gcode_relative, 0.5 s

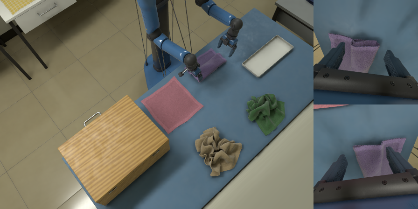R 428 -145 897, 1 24 -97, -100 1 -1, 94. L 429 139 897, 0 -24 -97, 100 0 0, 94. Base. Camera 1049 -875 2425, -37 23 -90, 65 76 -7

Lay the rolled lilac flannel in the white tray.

T1 G91 G1 X-2.2 Y7.1 Z-7.9 A-3.3 B0.3 C0.4 S94.0
T2 G91 G1 X0.5 Y-8.4 Z-8.0 A3.1 B0.1 C0.0 S93.8
